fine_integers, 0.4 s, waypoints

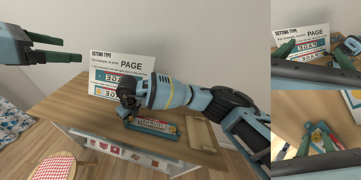R 465 31 859, 2 -2 -100, 73 -68 3, 35. L 482 205 1190, 74 -56 -36, -65 -75 -17, 110. Base. Camera 214 2 1271, 75 2 -66, 2 -100 0
46513,3148,85855,28536,12481,188,3502,48223,20549,118961,21965,-9644,15913,11000,0,0,0

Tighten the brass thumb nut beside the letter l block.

46508,3125,85847,20463,23462,21,3502,48222,20545,118963,21964,-9645,15913,11000,-14,-13,-4
